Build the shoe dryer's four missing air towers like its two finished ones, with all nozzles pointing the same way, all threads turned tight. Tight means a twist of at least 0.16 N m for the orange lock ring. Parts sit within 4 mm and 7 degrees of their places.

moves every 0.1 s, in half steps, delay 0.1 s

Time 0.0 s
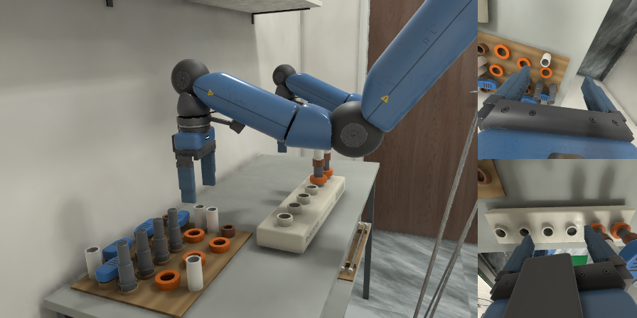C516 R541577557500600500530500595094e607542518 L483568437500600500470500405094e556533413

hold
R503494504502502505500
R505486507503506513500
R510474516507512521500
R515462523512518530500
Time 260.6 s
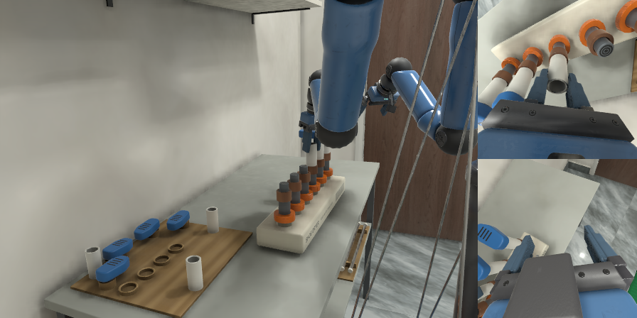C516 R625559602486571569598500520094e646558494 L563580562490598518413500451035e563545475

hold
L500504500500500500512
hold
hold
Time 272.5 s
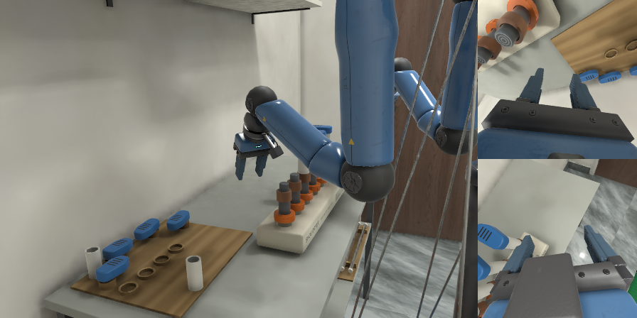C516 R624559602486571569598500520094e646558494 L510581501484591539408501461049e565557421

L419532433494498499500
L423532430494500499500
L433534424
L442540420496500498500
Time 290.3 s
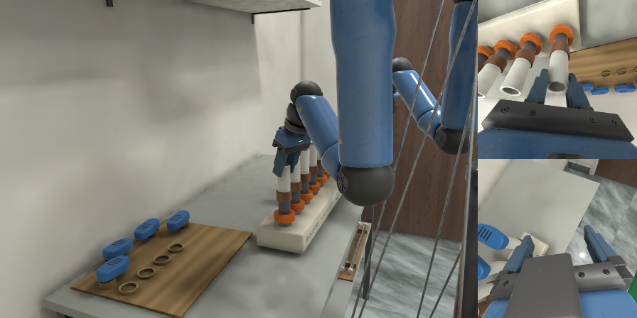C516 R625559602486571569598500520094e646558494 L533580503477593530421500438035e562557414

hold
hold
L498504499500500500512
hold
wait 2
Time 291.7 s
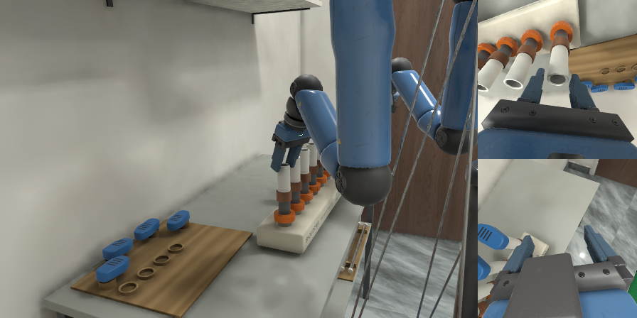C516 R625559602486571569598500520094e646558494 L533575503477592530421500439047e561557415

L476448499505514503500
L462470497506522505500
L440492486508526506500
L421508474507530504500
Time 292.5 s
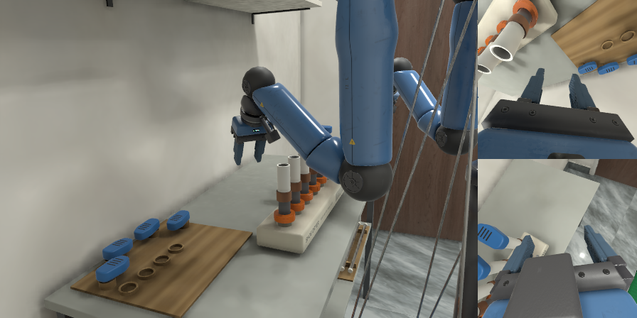C516 R625559602486571569598500520094e646558494 L506569495487590542405501469047e564558422

L403528456492522498500
L403532456489522499500
L405536457489520499500
L405536457489520499500
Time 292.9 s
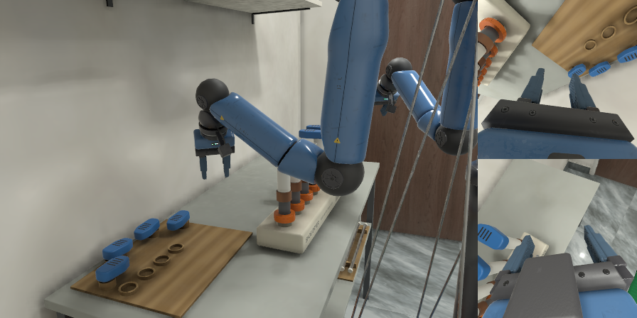C516 R624559602486571569598500520094e646558494 L485576486495592539401501486050e554558431

L405538457487520500500
L405538457486522502500
L405536457488522501500
L406534456488522501500
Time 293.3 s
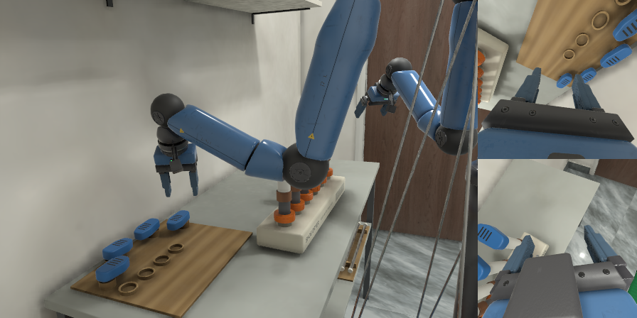C516 R624559602486571569598500520094e646558494 L464584476501595531400501502058e538555435

L406532456487524503500
L404530455487526503500
L403530456489526504500
L405532457489526504500
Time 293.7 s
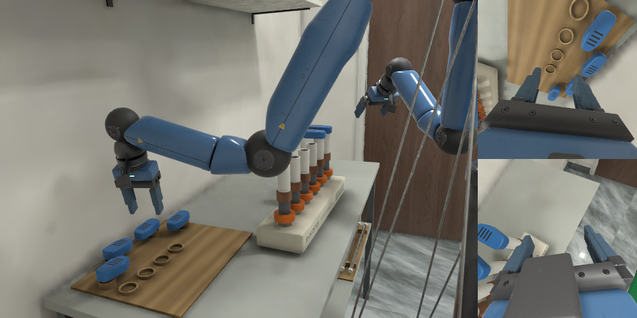C516 R624559602486571569598500520094e646558494 L443591466506597523402501521058e519548437

L412534461489526504500
L424534469491524504500
L444528479493518505500
L465518489494512504500
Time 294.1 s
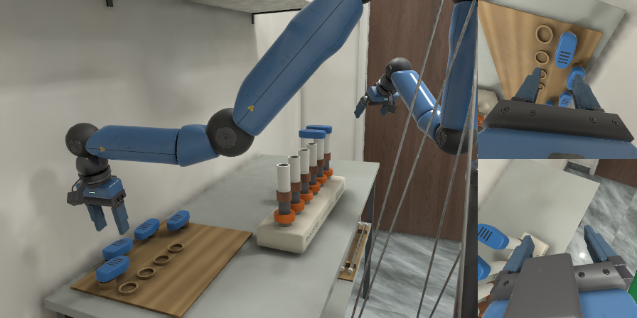C516 R624559602486571569598500520094e646558494 L425599458508598516408501539058e501537437

L484508496
hold
hold
hold
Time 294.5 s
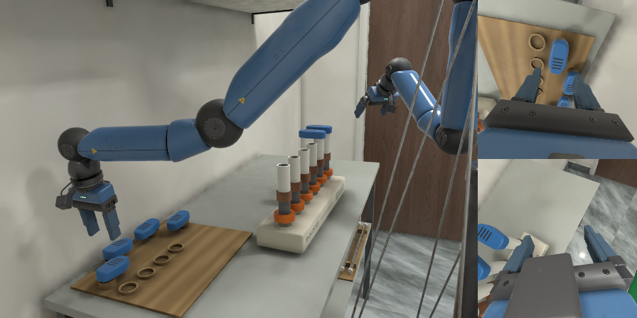C516 R624559602486571569598500520094e646558494 L422600457507599514409501542058e496532437

L500502500
R500510500e500510500 L500512500e500510500
R500526500e500526500 L500526500e500526500
R500540500e501538498 L500540500e500538500
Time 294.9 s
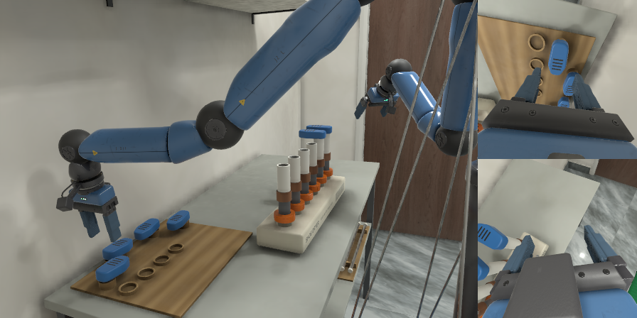C516 R624560602486571569598500520094e646559494 L422602457507599514409501542058e496533437

R500546500e502542496 L500546500e498540499
R500546500e502542496 L500546500e498540499
R500540500e500540500 L500538500e500542500
R500524500e499536506 L500524500e503538499
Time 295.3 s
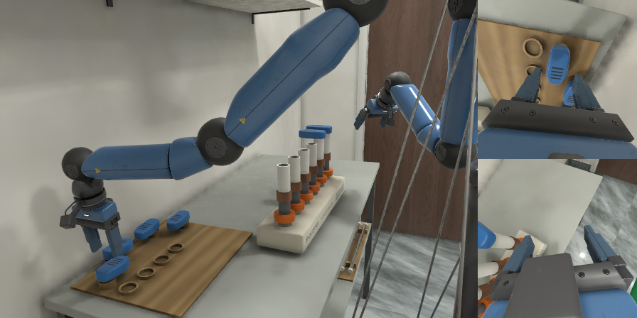C516 R624571602486571569598500520094e646567493 L422613457507599514409501542058e496541438

hold
hold
hold
hold
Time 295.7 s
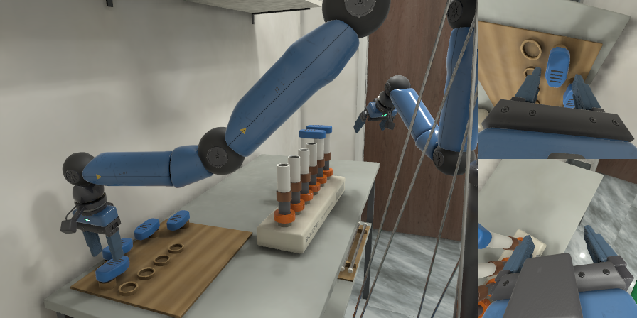C516 R624572602486571569598500520094e646572494 L422614458507599514409500542058e496546438

hold
L498512499500498500500
L499524497502496501500
L501536498
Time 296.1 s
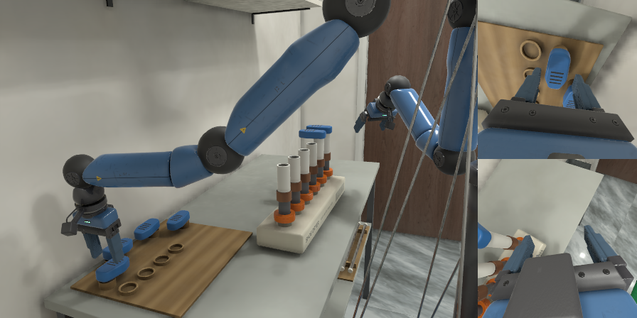C516 R624572602486571569598500520094e646572494 L422616457507599514409500541058e496546438

L501542498500498500500
L498538499
L498530499
L500518500
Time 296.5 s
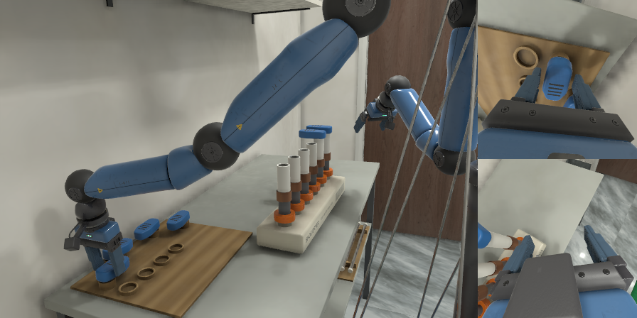C516 R624572602486571569598500520094e646572494 L422624457507599515408500540058e494544437

L500506500
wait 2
L502500501500500500480
hold
L500500500
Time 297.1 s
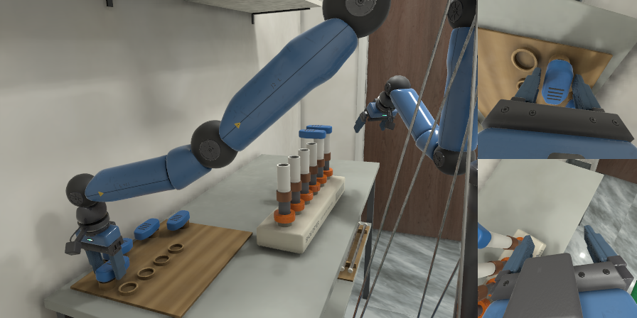C516 R624572602486571569598500520094e646572494 L422626457507599515408500540058e493543438

hold
hold
hold
hold
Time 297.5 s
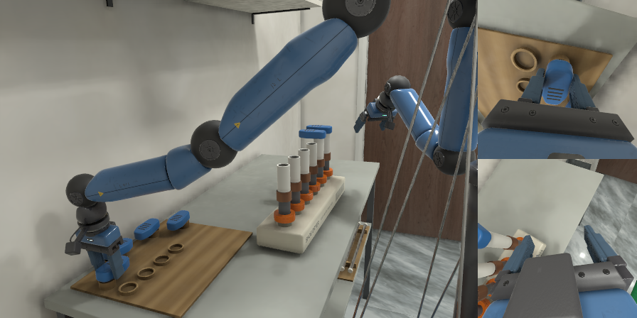C516 R624573602486571569598500520094e646572494 L422626457507599515408500540046e493543438

hold
L500484500500500500490
L500470500
L501466498
L501470498
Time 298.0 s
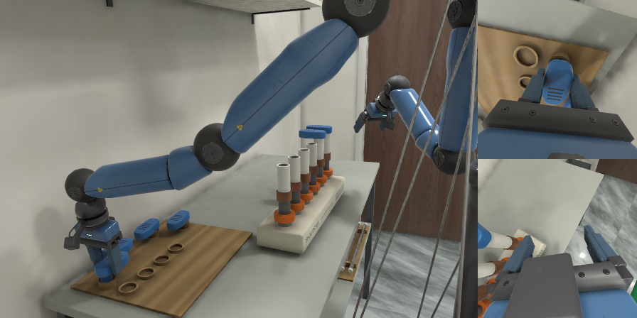C516 R624573602486571569598500520094e646572494 L422622457507599515408500540045e494544437

L502484501
L500494500
hold
hold
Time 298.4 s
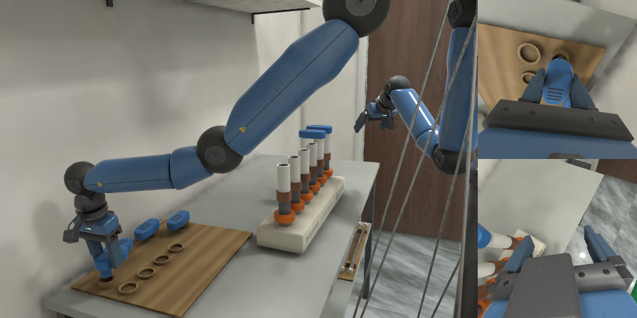C516 R624573602486571569598500520094e646572494 L422619457507599515408500540045e495546437

L500498500
R501490498e500492500 L500490500e502494501
R500476500e500476500 L500476500e502478501
R500460500e499462502 L500460500e503464499
R500450500e500458504 L500450500e503462499
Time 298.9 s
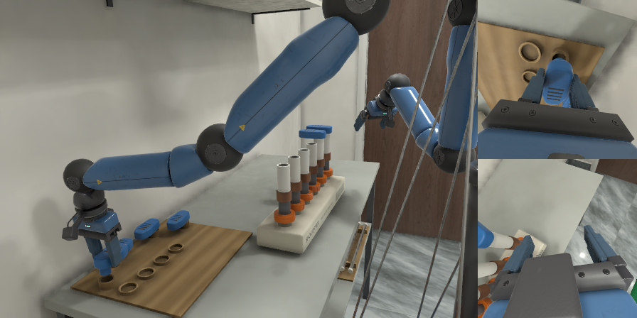C516 R624570602486571569598500520094e646570494 L422617457507599515408500540045e496544437

R500450500e499460506 L500450500e503464499
R500458500e499462502 L502458501e503464499
R500462500e501462498 L502462501e502462501
R500464500e501460498 L500462500e500460500
